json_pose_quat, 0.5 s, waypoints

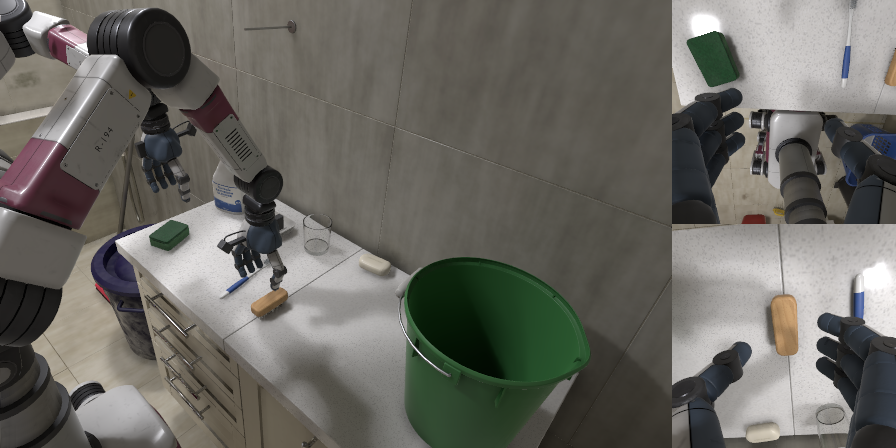R 503 -151 117, 0 0 -100, 0 100 0, 60, tips 0 -40 145, 23 38 147, 0 38 147, -23 38 147. L 469 121 232, 8 -6 -99, 0 -100 6, 75, tips 0 47 145, 23 -45 147, 0 -45 147, -23 -45 147. Camera 32 -749 763, 63 54 -56, 67 -74 6
{"right": {"position": [0.503, -0.151, 0.117], "rotation": [0.000, 0.000, -1.000, 0.000], "gripper": 0.060, "thumb": [0.000, -0.040, 0.145], "index": [0.023, 0.038, 0.147], "middle": [0.000, 0.038, 0.147], "ring": [-0.023, 0.038, 0.147]}, "left": {"position": [0.469, 0.121, 0.232], "rotation": [0.032, 0.999, 0.001, 0.040], "gripper": 0.075, "thumb": [0.000, 0.047, 0.145], "index": [0.023, -0.045, 0.147], "middle": [0.000, -0.045, 0.147], "ring": [-0.023, -0.045, 0.147]}}

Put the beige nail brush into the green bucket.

{"right": {"position": [0.521, -0.151, 0.047]}, "left": {"thumb": [0.000, 0.047, 0.146]}}
